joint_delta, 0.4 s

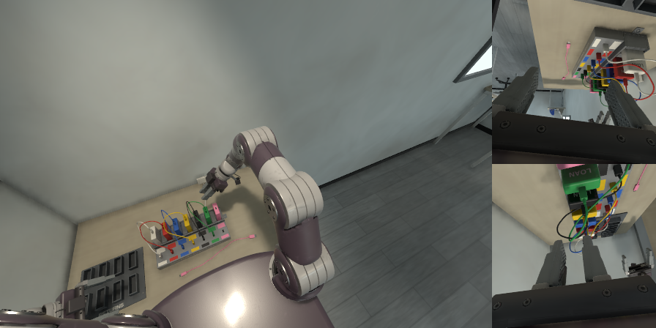R joints 0 34 43 72 -118 -53 40, 482 -28 219, -1 70 -71, -100 -1 0, 26. L joints 63 34 36 99 -146 -52 -2, 248 344 190, 15 -67 -73, 99 8 13, 94. Torso joints 843. Base. Camera 17 -27 910, 61 -26 -75, -39 -92 0

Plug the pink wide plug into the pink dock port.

R498472525524523537472520 L501500500500500500499500 B500500500
